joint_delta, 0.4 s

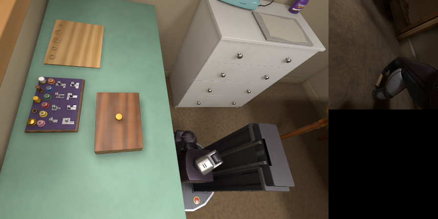R joints 60 13 -120 68 5 -28 63, 513 16 13, 29 -18 -94, 57 82 2, 31, tips 12 8 104, 12 67 106, 6 37 62, -8 34 54, -18 33 49. Torso joints 20. Base. Camera 452 148 1490, -19 -45 -87, -97 -2 23

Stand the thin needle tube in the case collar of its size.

R492502509501490491507494t501506500i500493499m500500500r500500501l501499501 B500500500
